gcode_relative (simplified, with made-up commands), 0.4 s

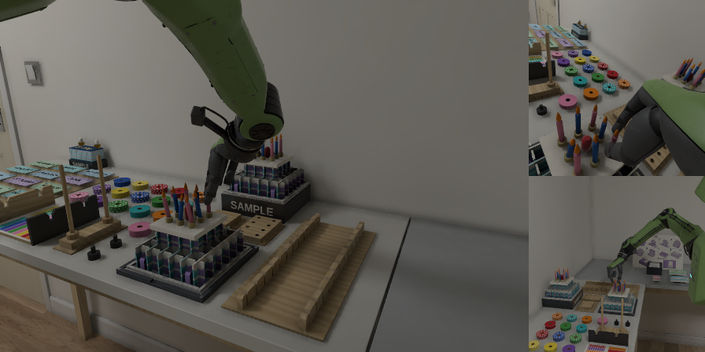R 463 -371 133, -12 34 -93, 85 53 9, 6, tips 15 32 124, 16 62 125, 7 43 73, -10 40 65. Base. Camera -85 -731 367, 87 39 -29, 41 -91 0

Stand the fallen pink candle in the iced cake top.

G91 G1 X0.0 Y-0.2 Z4.5 A0.0 B0.0 C0.0 S5.6
M100 (index) 0.5 -1.6 -0.5
M100 (middle) 0.0 0.0 1.5
M100 (ring) 0.0 0.0 1.2
